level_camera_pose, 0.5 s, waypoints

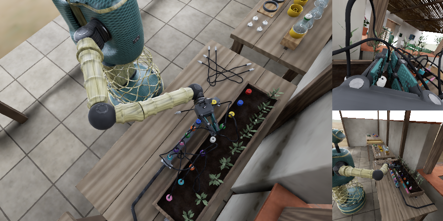R 181 928 306, 35 -2 -94, -94 0 -35, 11. Camera 1100, -5 91 41, 100 5 0
R545732326535498406406500465011

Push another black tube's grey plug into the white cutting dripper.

R546733325535498406406500465000
